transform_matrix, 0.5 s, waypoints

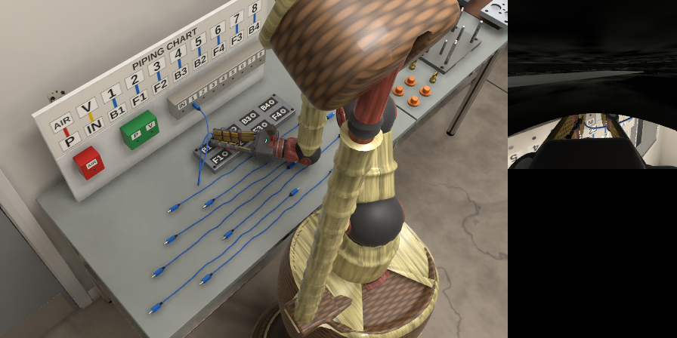R 589 89 55, 66 75 -5, -75 66 -2, 23. Base. Camera -272 497 1287, 48 -30 -83, -50 -87 2
matrix: -0.018 -0.753 0.658 0.589 -0.045 0.658 0.752 0.089 -0.999 -0.016 -0.046 0.055; gripper: 0.023
base: 0.000 0.000 0.000

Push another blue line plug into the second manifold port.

matrix: 0.126 -0.873 0.471 0.540 -0.157 0.451 0.879 0.035 -0.980 -0.185 -0.080 0.124
